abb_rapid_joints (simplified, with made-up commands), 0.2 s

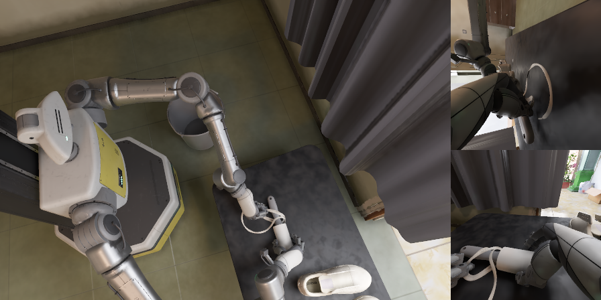R joints 22 65 -18 80 -85 47 -169, 651 -395 333, 5 57 -82, 100 -9 0, 46, tips 13 18 134, 25 79 135, 7 81 136, -11 81 132. L joints 98 9 -99 79 -146 28 -158, 615 -264 323, 72 -11 -68, 14 99 0, 0, tips 18 -46 136, 18 -56 136, 7 -48 68, -11 -47 60. Torso joints 132. Camera 456 -453 1488, 6 38 -92, 96 -27 -5
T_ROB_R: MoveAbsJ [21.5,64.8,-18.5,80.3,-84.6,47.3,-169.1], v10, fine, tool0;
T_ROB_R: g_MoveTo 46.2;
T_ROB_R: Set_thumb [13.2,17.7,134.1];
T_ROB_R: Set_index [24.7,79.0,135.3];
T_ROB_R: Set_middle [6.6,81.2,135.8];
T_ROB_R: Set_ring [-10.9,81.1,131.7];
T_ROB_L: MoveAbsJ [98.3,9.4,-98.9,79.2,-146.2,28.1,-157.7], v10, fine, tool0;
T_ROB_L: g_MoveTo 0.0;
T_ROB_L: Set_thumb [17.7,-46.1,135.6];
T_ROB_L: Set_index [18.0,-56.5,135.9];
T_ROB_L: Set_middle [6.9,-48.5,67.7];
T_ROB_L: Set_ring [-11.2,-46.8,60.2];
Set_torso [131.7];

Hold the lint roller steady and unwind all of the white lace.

T_ROB_R: MoveAbsJ [21.5,64.8,-18.5,80.3,-84.7,47.3,-169.1], v10, fine, tool0;
T_ROB_R: g_MoveTo 30.6;
T_ROB_R: Set_thumb [13.2,32.1,132.1];
T_ROB_R: Set_index [24.0,72.7,134.2];
T_ROB_R: Set_middle [6.5,76.0,134.6];
T_ROB_R: Set_ring [-10.6,79.0,131.3];
T_ROB_L: MoveAbsJ [97.3,13.8,-98.5,84.7,-148.4,29.4,-157.0], v150, fine, tool0;
T_ROB_L: Set_thumb [24.3,-93.2,107.9];
T_ROB_L: Set_index [27.8,-11.9,106.7];
T_ROB_L: Set_middle [6.9,-48.5,67.4];
T_ROB_L: Set_ring [-11.2,-47.1,60.2];
